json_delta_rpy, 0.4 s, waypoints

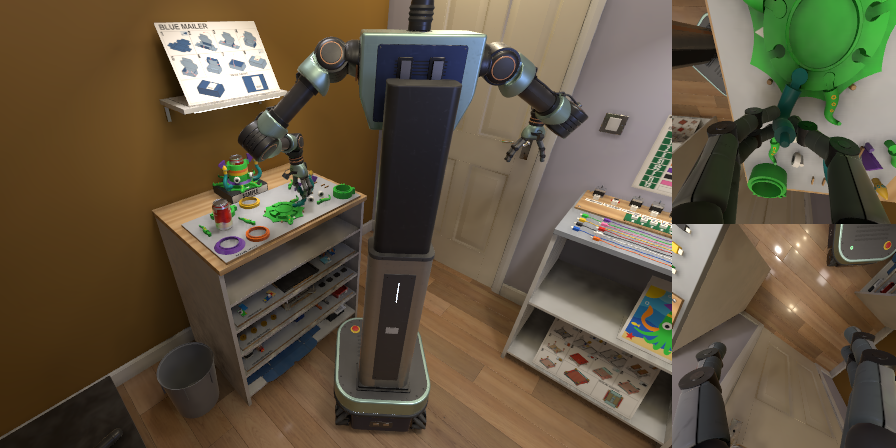R 424 -591 1078, 0 0 -100, 0 100 0, 126, tips 0 -75 146, 12 74 147, -12 74 147. L 285 372 943, 3 -13 -99, 67 74 -8, 7, tips 0 11 145, 12 -12 146, -12 -14 146. Base. Camera -1016 177 1625, 84 3 -54, 5 -100 1

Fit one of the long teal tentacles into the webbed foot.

{"right": {"position": {"x": 0.2, "y": -0.4, "z": -0.1}, "rotation": {"roll": 0.0, "pitch": -0.1, "yaw": 0.0}}, "left": {"position": {"x": 1.1, "y": -2.0, "z": -4.0}, "rotation": {"roll": 2.2, "pitch": 1.0, "yaw": 0.0}, "grip": 0.00, "thumb": {"thumb_x": 0.0, "thumb_y": -17.7, "thumb_z": -8.8}, "index": {"index_x": 0.0, "index_y": 13.7, "index_z": -5.8}, "middle": {"middle_x": 0.0, "middle_y": 15.8, "middle_z": -6.8}}}
